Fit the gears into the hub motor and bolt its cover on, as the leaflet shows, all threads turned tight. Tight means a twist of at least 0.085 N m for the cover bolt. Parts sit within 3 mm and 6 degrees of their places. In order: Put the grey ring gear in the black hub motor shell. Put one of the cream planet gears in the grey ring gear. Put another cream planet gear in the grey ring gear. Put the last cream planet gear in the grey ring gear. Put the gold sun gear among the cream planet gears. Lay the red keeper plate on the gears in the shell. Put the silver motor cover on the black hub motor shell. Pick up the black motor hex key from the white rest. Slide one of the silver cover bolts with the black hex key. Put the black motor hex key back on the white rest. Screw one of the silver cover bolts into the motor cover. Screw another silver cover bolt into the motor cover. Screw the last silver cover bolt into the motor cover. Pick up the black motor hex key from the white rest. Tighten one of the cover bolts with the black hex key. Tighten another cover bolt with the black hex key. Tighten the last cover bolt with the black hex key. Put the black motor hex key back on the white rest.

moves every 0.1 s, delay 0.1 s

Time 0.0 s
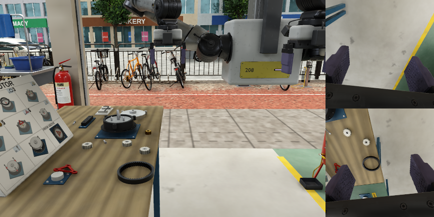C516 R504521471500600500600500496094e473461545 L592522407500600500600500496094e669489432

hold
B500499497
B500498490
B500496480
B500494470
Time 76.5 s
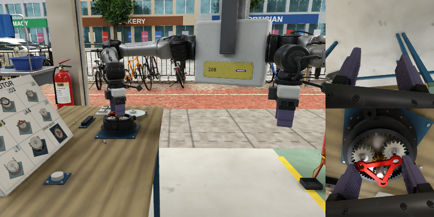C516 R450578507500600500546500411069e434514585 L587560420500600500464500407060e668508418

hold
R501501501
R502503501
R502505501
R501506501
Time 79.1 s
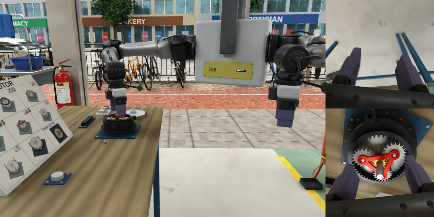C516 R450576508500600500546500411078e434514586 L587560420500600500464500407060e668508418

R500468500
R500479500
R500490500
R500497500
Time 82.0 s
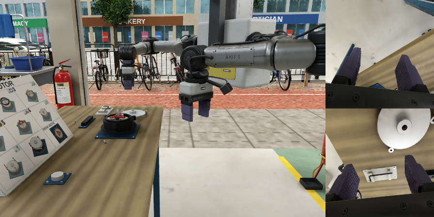C516 R454564579500600500496500400078e482512655 L525560433500600500421500439060e593508389

R506506500500470500500
R507507500500466500500
R507508499500464500500
R507508499500463500500
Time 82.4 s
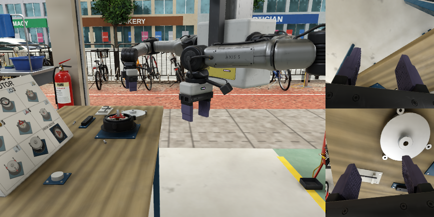C516 R457567579500600500543500410070e482512656 L525560433500600500421500439060e593508389

R508508500500462500500
R508508500500462500500
R507508500500463500500
R506507499500467500500
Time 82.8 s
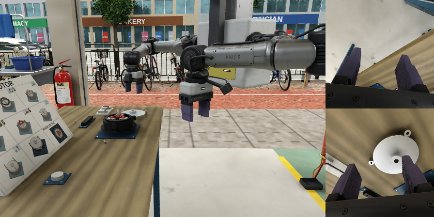C516 R460571579500600500585500447070e483512656 L525560433500600500421500439060e593508388

R505506500500473500500
R504504500500482500500
R502502500500490500500
hold
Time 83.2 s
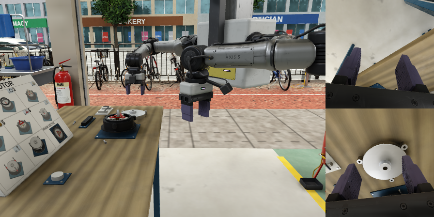C516 R462573578500600500598500480070e483512656 L525560433500600500421500439060e593508388

R500500500500499500500
hold
hold
R498508492500498500479
R496518483500496500500
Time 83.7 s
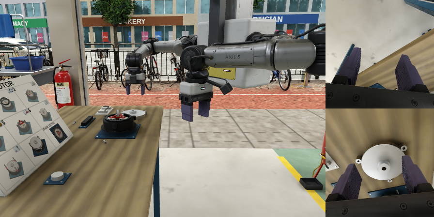C516 R462573578500600500598500482070e483512656 L525560433500600500421500439060e593508389

R495528472500494500500
R494533466500492500500
R495531472500493500500e477523474
R497526482500495500500e485514482
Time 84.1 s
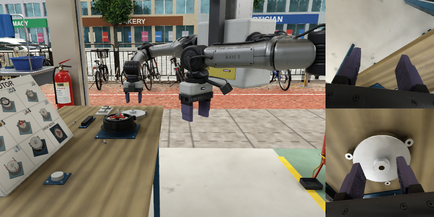C516 R460584568500600500600500491049e473522647 L525560433500600500421500439060e593508389

R499520492
R500515497
R500509499
hold
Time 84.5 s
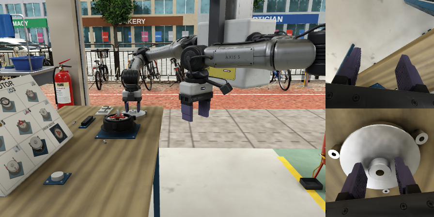C516 R459593563500600500600500495049e469527641 L525560433500600500421500439060e593508389

hold
R500499501500500500460
R500499500500500500460
R500500500500500500460
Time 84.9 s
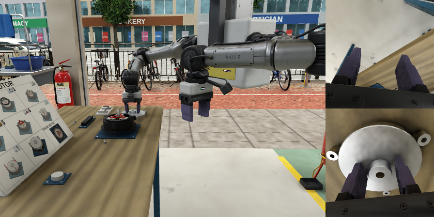C516 R459594563500600500600500495049e469527641 L525560433500600500421500439060e593508389

R500500500500500500460
R500500500500500500464
hold
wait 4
R500489500
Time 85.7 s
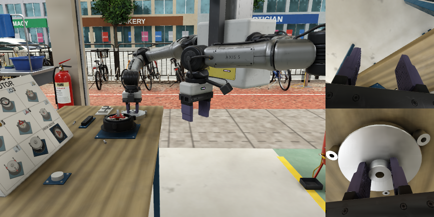C516 R459594563500600500600500495034e469527641 L525560433500600500421500439060e593508389

R500477498
R498464492
R496457485
R495456474
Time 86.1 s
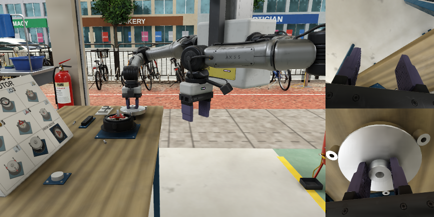C516 R459585561500600500600500495034e468525641 L525560433500600500421500439060e593508388

R493462464
R491472454
R490481447
R491489444
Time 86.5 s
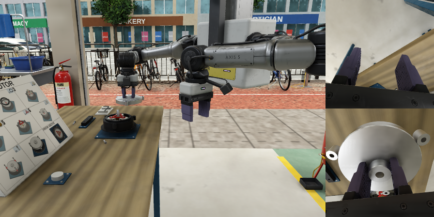C516 R456569546500600500600500495034e459526628 L525560433500600500421500439060e593508389

R490492444e478503443
R490493445
R490494446
R492500456
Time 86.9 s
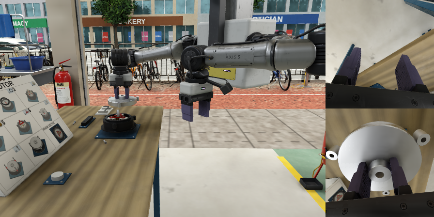C516 R452565522500600501600500495034e449528603 L525560433500600500421500439060e593508389

R494507469
R497514485
R499517496
R500511500
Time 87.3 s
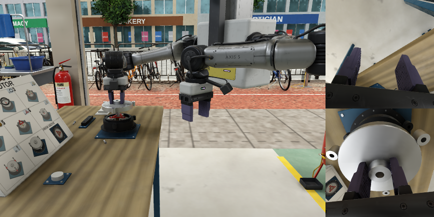C516 R450568508500600500600500495034e447531589 L525560433500600500421500439060e593508389

hold
hold
hold
hold
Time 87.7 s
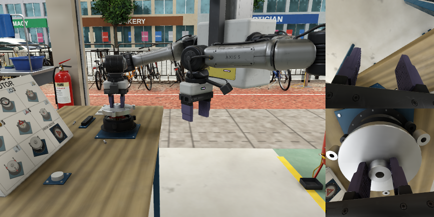C516 R450571507500600500600500495034e448532589 L525560433500600500421500439060e593508388

R500500500
R499501500
R499503500
R499504501
R500505500
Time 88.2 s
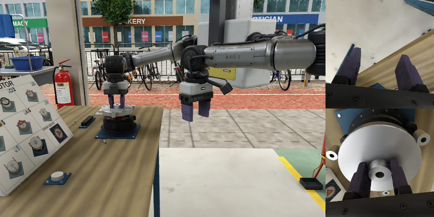C516 R450572507500600500600500495034e448533589 L525560433500600500421500439060e593508389

R500505500
R500505500
R499505500
R499504500
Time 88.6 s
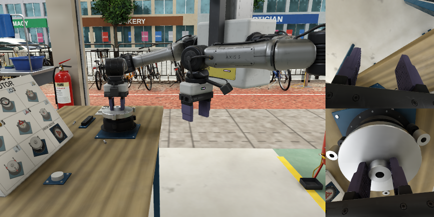C516 R450574508500600500600500495034e448534589 L525560433500600500421500439060e593508389

R499505500
R499505500
R499505500
R499504500
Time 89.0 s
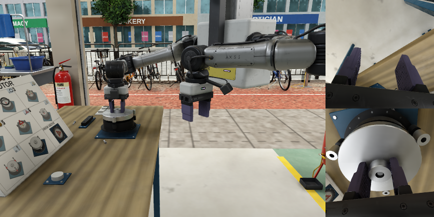C516 R450577507500600500600500495034e448535589 L525560433500600500421500439060e593508389

R499504500
R499503500
hold
hold
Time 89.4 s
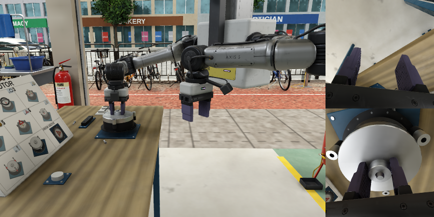C516 R450579507500600500600500495034e449536589 L525560433500600500421500439060e593508389

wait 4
R499499500500500500510
R499500500500500500509
hold
hold
R501500500
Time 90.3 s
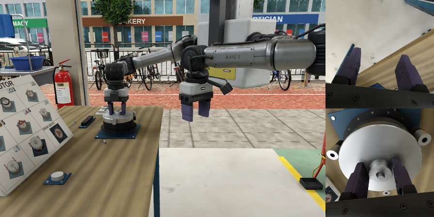C516 R449579508500600500600500495044e449536589 L525560433500600500421500439060e593508389

hold
hold
hold
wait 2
R498489504500504500519
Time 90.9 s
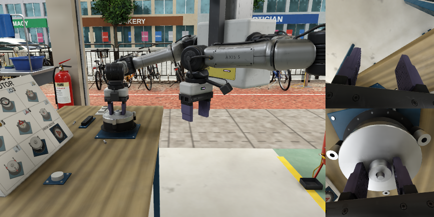C516 R450579508500600500600500495043e449536589 L525560433500600500421500439060e593508389

R496479509500511500500
R492482517500521500500
R489492525500530500500
R489499529500534500500
